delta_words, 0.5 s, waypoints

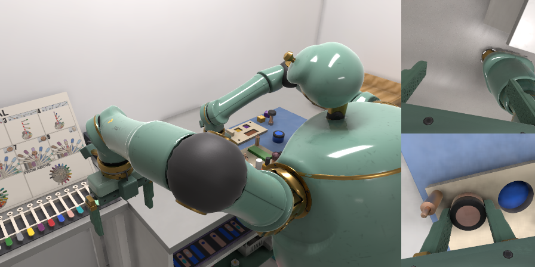R 44 702 939, 1 100 0, 79 0 61, 45. L -161 528 541, 0 100 0, 75 0 66, 110. Base. Camera 745, 0 52 86, 100 0 0

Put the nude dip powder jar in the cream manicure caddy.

R right 1 down 2 tipaway 0 open 15 L right 0 B500500500
